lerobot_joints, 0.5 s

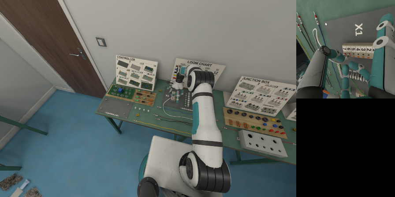R joints -9 69 61 3 71 70, 645 105 922, -35 -1 -94, 44 -89 -15, 17, tips 0 -17 133, 110 -36 132, 10 13 132, -10 13 133, -112 -37 129. Torso joints 827. Base. Camera 12 205 1760, 53 14 -83, 25 -97 0
{"j1.pos": -9.1, "j2.pos": 68.6, "j3.pos": 60.9, "j4.pos": 2.6, "j5.pos": 71.0, "j6.pos": 69.9, "grip.pos": 11, "thumb_x.pos": 0.0, "thumb_y.pos": -16.9, "thumb_z.pos": 132.7, "index_x.pos": 110.0, "index_y.pos": -35.8, "index_z.pos": 131.8, "middle_x.pos": 10.0, "middle_y.pos": 13.3, "middle_z.pos": 132.3, "ring_x.pos": -9.6, "ring_y.pos": 13.4, "ring_z.pos": 132.8, "little_x.pos": -112.4, "little_y.pos": -36.5, "little_z.pos": 129.1, "t1.pos": 826.8, "forward.pos": 0.0, "left.pos": 0.0, "turn_left.pos": 0.0}

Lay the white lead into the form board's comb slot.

{"j1.pos": -9.2, "j2.pos": 67.0, "j3.pos": 61.5, "j4.pos": 2.7, "j5.pos": 71.1, "j6.pos": 70.0, "grip.pos": 11, "thumb_x.pos": 0.0, "thumb_y.pos": -16.1, "thumb_z.pos": 132.8, "index_x.pos": 113.6, "index_y.pos": -37.1, "index_z.pos": 128.3, "middle_x.pos": 10.2, "middle_y.pos": 13.4, "middle_z.pos": 132.3, "ring_x.pos": -9.6, "ring_y.pos": 13.5, "ring_z.pos": 132.7, "little_x.pos": -112.7, "little_y.pos": -36.5, "little_z.pos": 128.9, "t1.pos": 826.9, "forward.pos": 0.0, "left.pos": -0.2, "turn_left.pos": 0.0}
